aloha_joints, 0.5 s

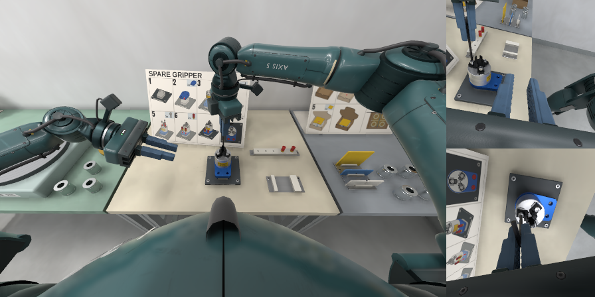R joints 98 14 -93 85 -81 89 -41, 467 -3 1031, -1 1 -100, -93 -38 0, 4. L joints 52 75 -59 124 -42 50 -68, 350 131 1062, -2 -92 -39, -100 2 0, 20. Torso joints 419. Base. Head 0 48. Camera 108 0 1345, 67 0 -74, 0 -100 0
[0.914, 1.315, -1.021, 2.164, -0.731, 0.870, -1.182, 0.18, 1.718, 0.239, -1.622, 1.486, -1.419, 1.559, -0.712, 0.04, 0.419, 0.000, 0.000, 0.000, 0.002, 0.838]

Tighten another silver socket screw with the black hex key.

[0.913, 1.315, -1.022, 2.163, -0.731, 0.870, -1.184, 0.18, 1.687, 0.218, -1.582, 1.458, -1.449, 1.601, -1.906, 0.00, 0.419, 0.000, 0.000, 0.000, 0.003, 0.838]
